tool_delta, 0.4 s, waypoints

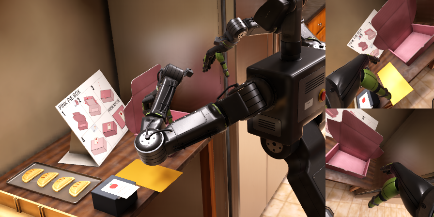R 161 694 1845, 0 100 0, -71 0 71, 96, tips 15 -12 123, 21 106 124, 4 106 125, -13 107 122, -28 104 102. L -79 754 1571, 0 100 0, 71 0 -71, 96, tips 15 12 123, 24 -105 124, 6 -106 125, -10 -40 66, -21 -39 60. Base. Camera 992, -4 41 91, 100 9 0

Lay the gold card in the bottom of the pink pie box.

R501500500500500500500 L500490508502499497493t500491501i500512501m500510500r500500500l500500500 B500500500
